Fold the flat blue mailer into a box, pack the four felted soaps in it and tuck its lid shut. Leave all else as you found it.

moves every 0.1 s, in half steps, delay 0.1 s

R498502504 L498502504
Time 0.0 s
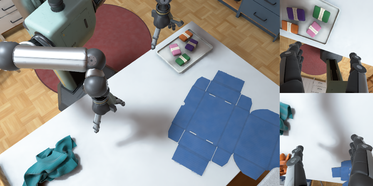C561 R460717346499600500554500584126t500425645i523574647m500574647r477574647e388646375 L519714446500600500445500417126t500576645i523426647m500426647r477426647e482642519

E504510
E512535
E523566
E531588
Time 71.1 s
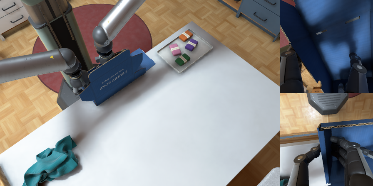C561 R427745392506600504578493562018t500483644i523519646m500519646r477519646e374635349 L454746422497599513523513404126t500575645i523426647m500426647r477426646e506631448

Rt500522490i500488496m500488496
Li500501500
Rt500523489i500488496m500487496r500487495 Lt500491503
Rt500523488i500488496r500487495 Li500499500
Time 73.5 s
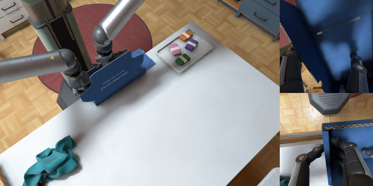C561 R426746391504600504578494563003t500489642i523510644m500510645r477510644e374636350 L454746423497599513524514404126t500577644i523425647m500426647r477426646e506631448

R503504505497500503500t500514494i500495498m500494498r500495498 Lt500492503
R502504504497500503500t500506498i500498499m500497499r500498499 Li500501499
R502504504497500503500t500501500i500499500m500499500r500499500
R502504504497500503500t500500499i500500499m500500499r500500499 Lt500491504
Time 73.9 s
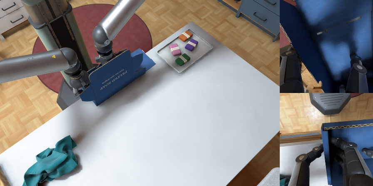C561 R426745391503600502578497563005t500488643i523511645m500511645r477511645e376636350 L454746423497599513523514404126t500577644i523427647m500426647r477426646e506631448

R500506503497500503500t500501499i500499499r500499499
R500506503496500505500 Lt500490504i500499500
R500502503t500500499i500501500m500501500r500501500e513494503
R502474501t500497499i500504500m500504500r500504500
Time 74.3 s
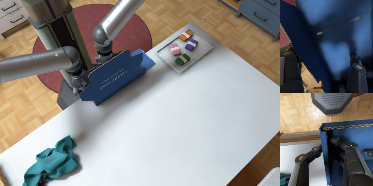C561 R426746391501600500578499563007t500487643i523511644m500511644r477511644e378636351 L454746423497599513523514404126t500577645i523426646m500426647r477426646e506631448

R504440498i500505500m500505500r500505500
R505428494504500495500m500503500
R508434491512500489500t500497501i500502501m500503501r500503501
R510448485517500483500i500502501m500503501r500502501
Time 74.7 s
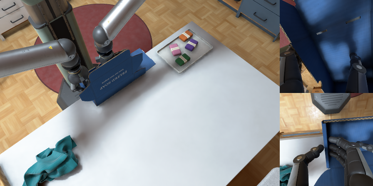C561 R427732389505600504578494563014t500484642i523516644m500516645r477516644e373627347 L454746423496599513523514404126t500576645i523426646m500426647r477426646e506631448

R510460482518500479500t500496503i500503502m500503502r500503502
R507476488513500485500t500496502m500503501
R504494498505500494500i500503501r500503501
Rt500498501
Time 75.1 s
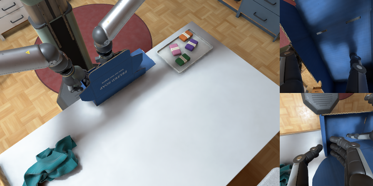C561 R429725386516598513576479562020t500480644i523518646m500519646r477518646e360625345 L454746423497599513523514404126t500576645i523426646m500426647r477426646e506631448

hold
hold
R510502506506500492500t500499500e483502499 L492518509516492503500
R524502512515500482500 L485512503516476503500
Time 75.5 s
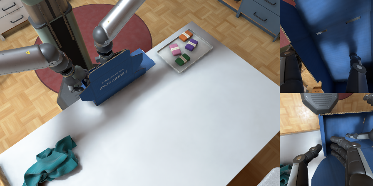C561 R430726387518597515576476561023t500479645i523520646m500519646r477520646e358625345 L453746422496599513526514404126t500576645i523426646m500426647r477426646e506631448

R528502513519500477500 L480502499515468504500
R524502512519500477500 L480488499515468504500
R521504512518500476500 L480458499512466505500
R517504514519500474500t500501500 L480424496506466502500t500498501
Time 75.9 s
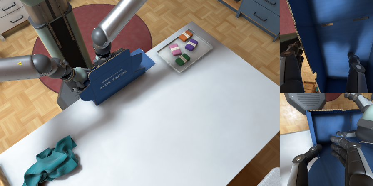C561 R436726389533591527571458557023t500478645i523520646m500519646r477520646e350628346 L450744421491598516545519413126t500570647i523426646m500426647r477426646e506633448

R514502512521500476500t500502500 L487428500503468503500t500505498
R509504508521500476500t500505499i500498500m500498500r500498500 L495452506502468507500i500502500m500501500r500501500
R506510505519502477500t500501500m500499500 L504472511501468508500e522490524
R503516505515502479500t500503499m500499500 L510480513499466510500t500497500i500504501m500503501r500504501
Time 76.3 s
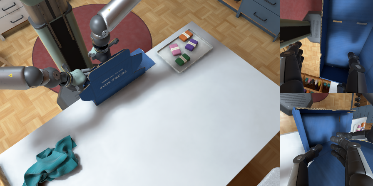C561 R439726391550576541560435547020t500481644i523519646m500518646r477519646e337635348 L448729420482597514567522429126t500573646i523427646m500427647r477427647e512627454

R502524504510500485500t500499500e503522505 L513484516498468512500t500500499i500502500m500502500r500502500
R499534504e520516501 L516486519498468512500t500499500m500501500
R499532504 L517488520498468512500t500492502i500506501m500505501r500505501
R499528504t500498501 L520490522498468512500t500500499i500502500m500501500r500501500
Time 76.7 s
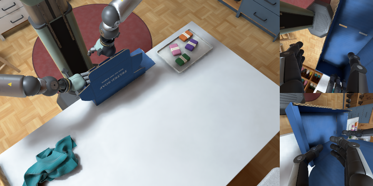C561 R440730391555570544555429544017t500483644i523518646m500518646r477518646e335637349 L450726423473596508579527445124t500571646i523430647m500429647r477429647e519627464

R499528504t500495502 L520494522498468512500t500498499i500504500m500503500r500504500
R499526504t500492503 L522494521497468510500t500500498i500503499m500502499r500503499
Rt500489504 L525496523497468510500m500503499r500503499
Rt500487504 L525498523498468512500t500498499i500503499m500503499r500504499
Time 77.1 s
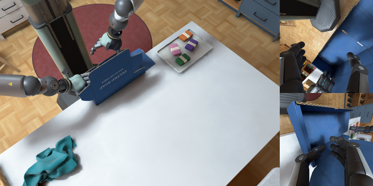C561 R439731390555572543556430545012t500489642i523518646m500518646r477518646e336637349 L454723427464593498588533465117t500568646i523435647m500433647r477434647e526628480

R502498507503500500500t500484504 L523500522498468512500t500497500i500502500m500504500r500503500
R502468507500500503500t500483505 L522502524498468512500t500497500i500503500m500504500r500503500
R504464508495500509500t500486503 L519502527497470513500t500497500i500503500m500504500r500503500
R504480511486500520500t500497500i500502500m500502500r500502500 L517502530496470515500t500497500i500504500m500504500r500504500
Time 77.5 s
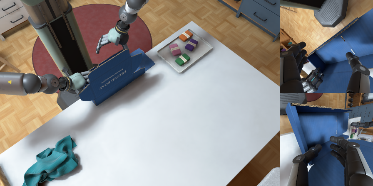C561 R440727390553574542558432546025t500476646i523518646m500518646r477518646e335636349 L459723431458590487590540486110t500565645i523438646m500437647r477438646e529630498

R508498515479500524500t500502499i500503500 L516504534496470515500t500497500m500504500
R512504513478500526500t500505498r500502500 L517504538496470515500t500497499i500503500m500504500r500503500
R514510514480500527500t500504499 L519504540496472517500t500497499i500503500m500504500r500503500
R514512514480500527500t500501499i500502500m500502500r500503500e612482498 L519506542496472517500t500497499i500504500m500504500r500504500
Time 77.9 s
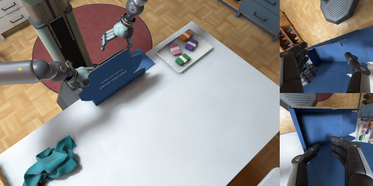C561 R441726392538587531568451554026t500476645i523520646m500520646r477520646e347632347 L463722437453584474586550505102t500561645i523441646m500442647r477441646e529631518

R514514514477500528500t500499500i500502500m500503500 L517508545496470515500t500497500i500504500r500504500
R514516514477500528500 L514508546496470515500t500496500i500504500m500503500r500504500
R514532517477500528500 L512508544496470517500t500496500i500504500m500503500r500504500
R513552519477500528500 L511508543496470517500t500496500i500504500m500504500r500504500
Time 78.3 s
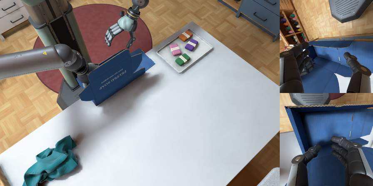C561 R444731394517598514576478561029t500476645i523522646m500523646r477522646e376629349 L467723447450577459575562525094t500558645i523446646m500446647r477446646e523629542

R511564517478500526500 L508508538494470516500t500496500m500504500r500504500
R508566515481500523500 L506508534494472516500t500496500i500503500m500504500
R502558510486500517500 L502510528497472516500t500496500i500504500m500504500r500503500
R499544507t500499500i500502500m500501500r500501500 L500510521497472516500t500496500m500504500r500504500
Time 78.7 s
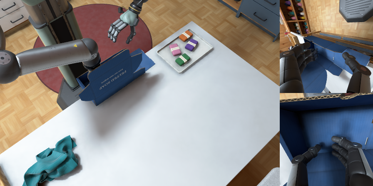C561 R446743396501600501578498562029t500476645i523522646m500523646r477523646e393634356 L468724452451570448562570536087t500554645i523449646m500450647r477450646e518627551

R497532503 L491522511490480518500t500496500i500504500m500504500r500504500
R497522503i500501500 L482538500485490521500t500496500i500504500m500504500r500504500
R499514504t500499500r500501500 L473556488482498521500t500496500i500505500m500505500r500505500e527562431
L468572479482500521500t500496500e527580415
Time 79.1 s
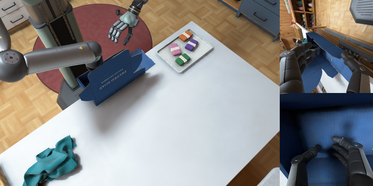C561 R446748396500600499578500562030t500475644i523523646m500523646r477523646e397638359 L464731452448556436544582536077t500550645i523454646m500455647r477454646e518632550

Ri500501501m500501501 L476554482488500514500t500496500m500502500
Rt500499501r500502501 L488524495t500496500
Rt500499501 Li500503500m500502500r500502500
Rr500503501 L499502504500500500500t500493500i500505500m500505500r500504500
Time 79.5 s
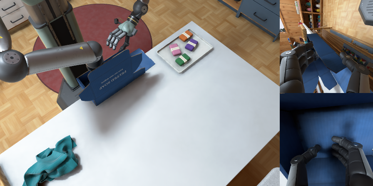C561 R446748396500600500578501562030t500475644i523523646m500523646r477523646e397638359 L461738450445550433539586532072t500546645i523457646m500457647r477457646e520640543

Ri500502502m500502501r500503501 Lt500499500i500500501m500501500r500500501
Ri500503502 L504502501m500499500r500499500
Rm500503502 L526500485r500498500
Rt500499501r500504501 L548498465t500501500i500499500
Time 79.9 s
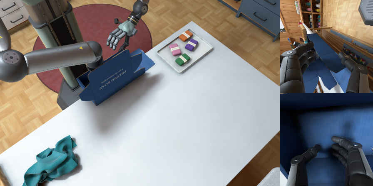C561 R446748396500600500578500562030t500475645i523523646m500523646r477523646e397638359 L463737448445550433539586532068t500544645i523457647m500458647r477458647e520639543

L550498443
Ri500504502m500504501 L535502430
Rr500503501 L509504424
Ri500505502 L481504426
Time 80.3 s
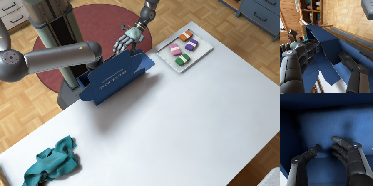C561 R446748396500600500578500562030t500475645i523523646m500523646r477524647e396638359 L470737434444549433539587532069t500545645i523457647m500458647r477457646e522642535

R497514503t500498501m500505501 L458504441499500502500e508538423
L442502457497500503500t500499501i500501500m500501500r500501500e503536432
Ri500505502r500502501 L433504480493500505500t500498500e496540449
L426508503491500508500t500493500i500503500m500503500r500503500
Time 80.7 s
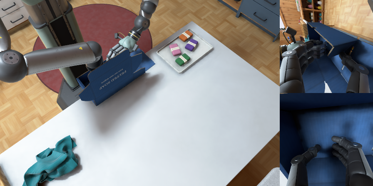C561 R446748396500600500578500562031t500475645i523523646m500524647r477524647e396638359 L459737423443547432537588530069t500545645i523457647m500458647r477457646e522649525

Ri500506502 L449510514495500506500t500487499i500506500m500506500r500506500
L482506509t500482497i500509499m500509499r500509499
L533504501503500497500t500501500i500501500m500501500r500501500
L575504498506500492500t500505501i500499500m500499500r500500501
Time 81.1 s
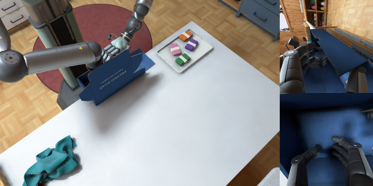C561 R446748396500600500578500562032t500475645i523523647m500524647r477525647e396638359 L453738425442544431535589528051t500533644i523464646m500464646r477464646e521652525

Rt500497501i500507502 L593500520500504487500t500514501i500495500m500494500r500495500
L588496548490510487500t500503501i500501500m500501500r500501500
L576492556482514485500t500503500i500498500m500498500r500498500
L570490544479516482500e507474504
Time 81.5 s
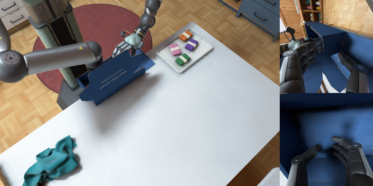C561 R446748396500600500578500563032t500475645i523523647m500524647r477525647e396638359 L472738430443547433544586524062t500541645i523461647m500461646r477461646e523645531

Rr500501501 L569490524478516479500t500505500i500495500m500494500r500494500
Ri500508502 L573488504477516478500t500506500i500494500m500493500r500493500
L564494486477516478500
Rt500496501m500503501 L554500470478514476500t500501500i500499500m500499500r500499500
